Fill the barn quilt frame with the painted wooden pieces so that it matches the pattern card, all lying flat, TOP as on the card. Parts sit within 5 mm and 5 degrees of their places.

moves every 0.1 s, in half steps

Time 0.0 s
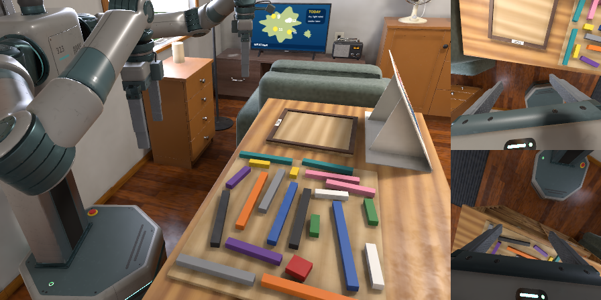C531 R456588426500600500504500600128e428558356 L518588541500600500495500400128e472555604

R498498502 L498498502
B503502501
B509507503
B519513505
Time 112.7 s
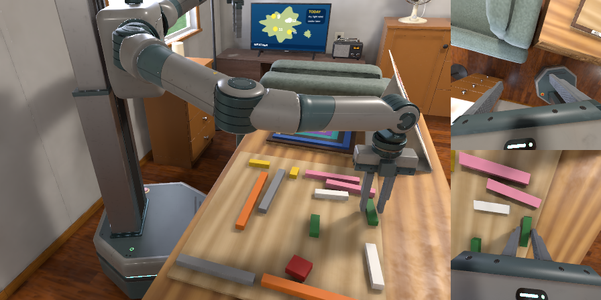C531 R593642414500600501598500480030e508565411 L515577645500600500507500400128e466538707

hold
R498500500
R498498500500500500488
hold
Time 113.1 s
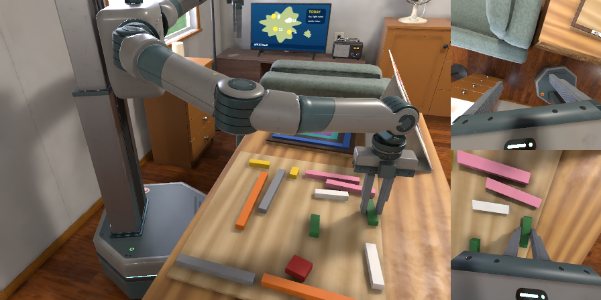C531 R593643414500600501598500480026e508566411 L515577645500600500507500400128e466538707

hold
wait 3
R498460500e502476500
R498424504
R497398526500502498500
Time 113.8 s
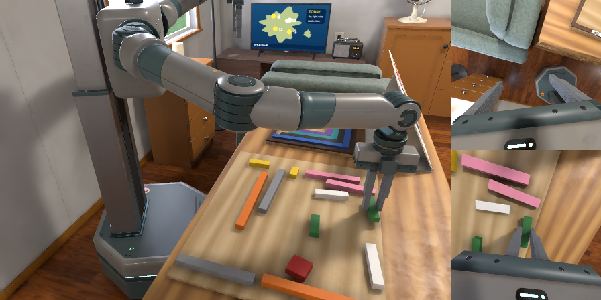C531 R593638414500600501598500480021e507562410 L515577645500600500507500400128e466538707

R497402552498504500500
R496422584498504500500
R497444604500506500500
R496466620
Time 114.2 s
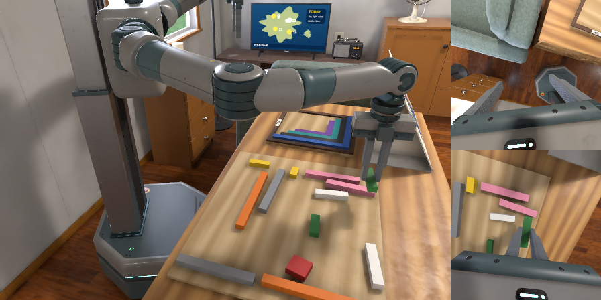C531 R592623426500600500597499477021e508557410 L515577645500600500507500400128e466538707

R495478628500506500500
R495486632
R495492634500506500500
R495496634
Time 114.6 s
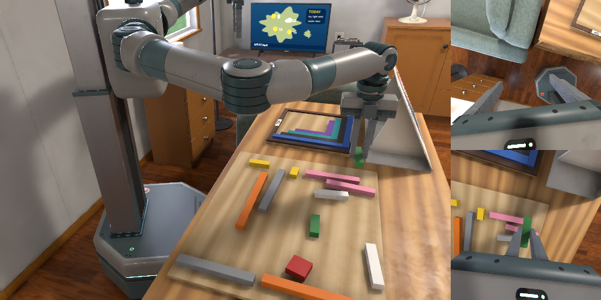C531 R592621448501600499597499474021e513556415 L515577645500600500507500400128e466538707

R495498634502506502500
R495498634
R495498634502506500500
R495500634e549500566
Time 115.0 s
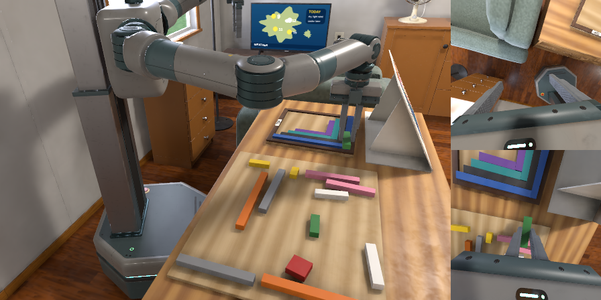C531 R591620469500600499596500472021e520557424 L515577645500600500507500400128e466538707

R495498632500506500500e550500572
R495498632e550498578
R495498632500506500500
R495500634
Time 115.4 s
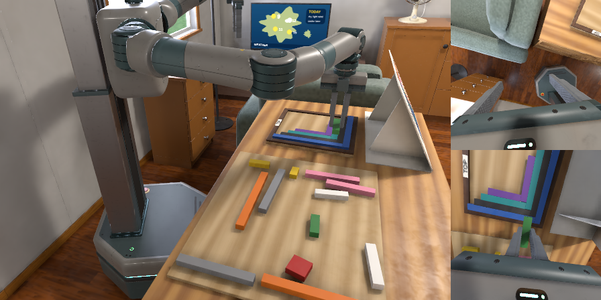C531 R590621495500600499595500468021e529557437 L515577645500600500507500400128e466538708

R495500632502506500500
R495502628
R496504620502506500500
R495506606
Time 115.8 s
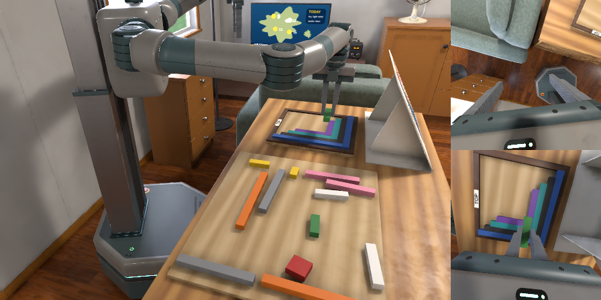C531 R590621515500600499594500466021e536558452 L515577645500600500507500400128e465538708

R497506590500506498500
R497506566
R498504544
R497502520502502500500
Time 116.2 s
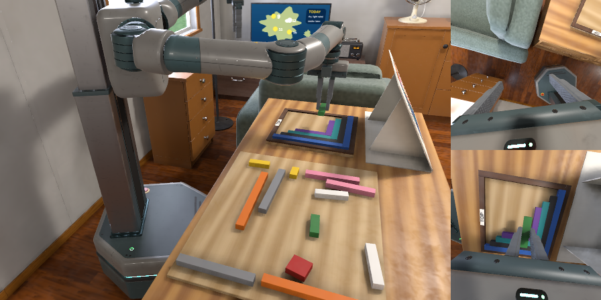C531 R589623531500600499593499463021e539558463 L515577645500600500507500400128e465538708

hold
R498498500
hold
hold
hold
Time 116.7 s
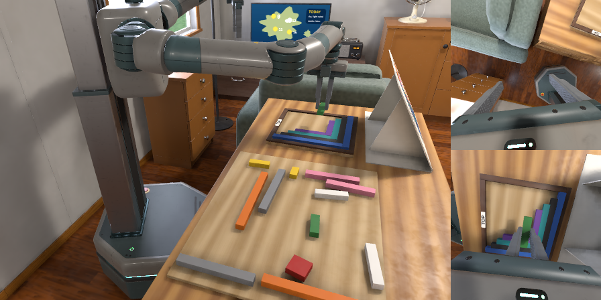C531 R589623533500600500593500462021e539559463 L515577645500600500507500400128e465538708

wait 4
R498498494
hold
hold
hold
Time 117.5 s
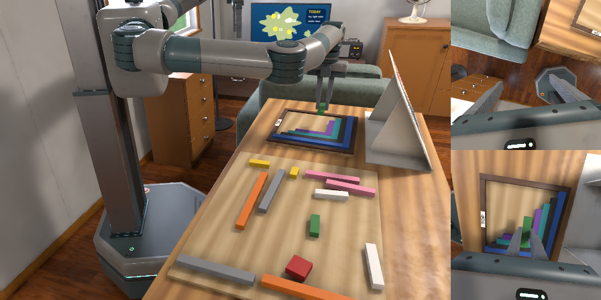C531 R589623532500600500593500462021e539559463 L515577645500600500507500400128e465538708

hold
R502536498
R502570498500498500500
R502592498
R500584498
